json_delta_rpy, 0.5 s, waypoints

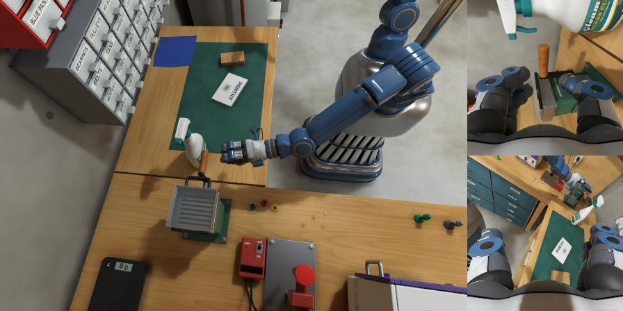R 447 -52 1200, -3 89 -45, 89 23 40, 115, tips 0 -72 116, 15 70 117, -15 70 117. L 628 533 1068, 96 21 -19, -17 -8 -98, 38, tips 0 31 116, 15 -29 117, -15 -29 117. Camera 515 807 1762, 13 -37 -92, -99 -12 -9

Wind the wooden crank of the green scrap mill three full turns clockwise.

{"right": {"position": {"x": -0.2, "y": 0.0, "z": 0.1}}, "left": {"position": {"x": 15.4, "y": 3.2, "z": -2.0}, "rotation": {"roll": 5.0, "pitch": 0.4, "yaw": -0.1}, "thumb": {"thumb_x": 0.0, "thumb_y": 0.2, "thumb_z": 0.3}, "index": {"index_x": 0.0, "index_y": -0.3, "index_z": 0.1}, "middle": {"middle_x": 0.0, "middle_y": -0.3, "middle_z": 0.1}}}
